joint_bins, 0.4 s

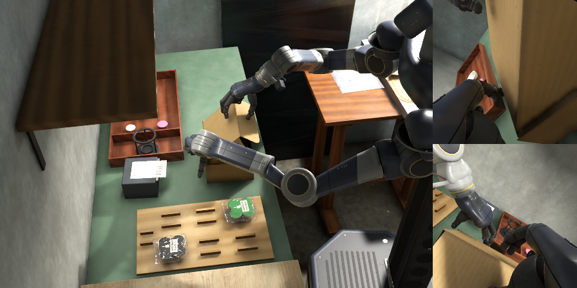R joints 46 62 -67 110 39 -77 44, 543 -131 193, 21 16 -96, 97 12 23, 57, tips 16 10 124, 24 83 125, 6 83 125, -10 41 66, -22 39 60. L joints 3 72 -62 35 89 -60 -69, 668 -32 77, 21 -6 -97, -12 99 -9, 96, tips 15 12 123, 23 -105 125, 6 -106 125, -10 -40 66, -21 -39 60. Torso joints 542. Base. Camera 485 1127 1250, 8 -72 -69, -100 -6 -4

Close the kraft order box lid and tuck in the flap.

126 123 124 118 122 138 124 150 128 128 128 128 128 128 128 128 128 128 128 128 128 128 128 128 128 128 128 128 128 128 255 128 128 128 128 128 128 128 128 128 128 128 128 128 128 128 128 128 128 128
